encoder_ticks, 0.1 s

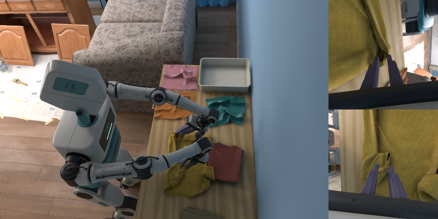R joints 89 -8 -106 28 -62 101 -55, 505 -24 66, -40 0 -91, 91 0 -40, 24. L joints 88 2 -143 23 -30 115 -77, 455 192 51, -72 0 -69, -69 0 72, 20. Torso joints 306. Base. Camera 656 -701 1493, -18 58 -79, 98 14 -11
3064,1955,837,2364,1341,3202,1428,24,3046,2073,420,2311,1708,3353,1171,20,306,0,0,2048

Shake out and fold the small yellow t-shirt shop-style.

3100,1994,845,2450,1342,3183,1470,24,3130,2116,424,2449,1709,3280,1209,20,305,0,0,2048
